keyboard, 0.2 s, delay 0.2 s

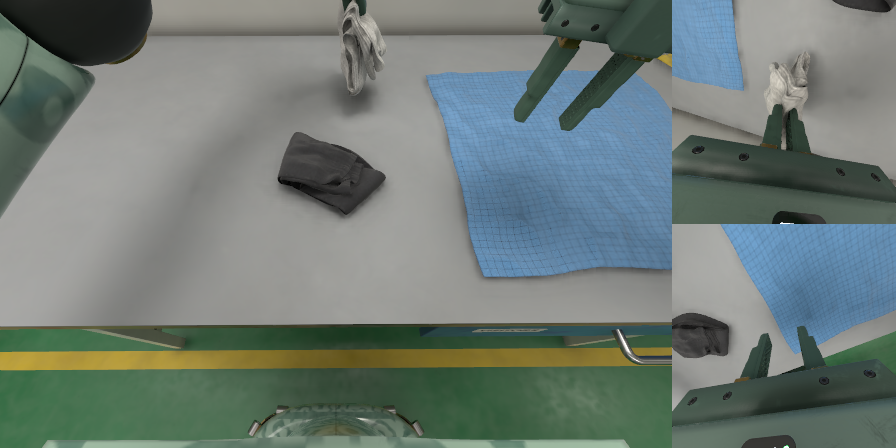R 218 186 240, -2 100 0, 97 2 -26, 36. L 27 183 467, 29 95 10, -95 28 11, 7. Base. Head 0 60. Camera 474, 0 87 50, 100 0 0

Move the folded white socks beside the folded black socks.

L> d5 f9 s2 x2
